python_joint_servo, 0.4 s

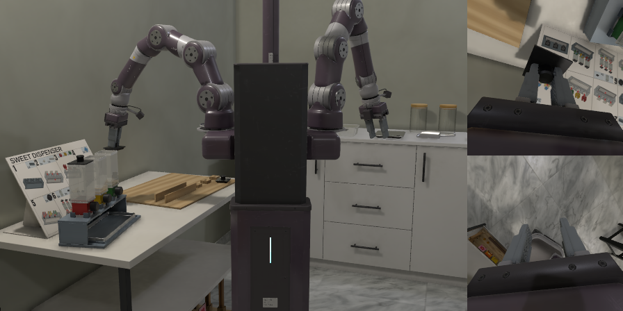R joints 40 7 18 132 -47 10 -130, 285 -412 290, 13 -28 -95, -71 -70 11, 48. L joints 64 22 34 82 -5 30 21, 255 611 260, 5 20 -98, -99 17 -1, 24. Torso joints 787. Base. Camera -1736 3 592, 98 7 -19, 7 -100 -1
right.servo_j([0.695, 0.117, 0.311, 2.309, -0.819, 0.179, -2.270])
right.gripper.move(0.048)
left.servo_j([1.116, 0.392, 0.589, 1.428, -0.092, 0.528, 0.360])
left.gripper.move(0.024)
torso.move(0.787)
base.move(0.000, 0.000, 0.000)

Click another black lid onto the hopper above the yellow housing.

right.servo_j([0.695, 0.118, 0.310, 2.310, -0.818, 0.178, -2.272])
left.servo_j([1.305, 0.202, 0.578, 1.571, -0.081, 0.590, 0.290])
left.gripper.move(0.012)
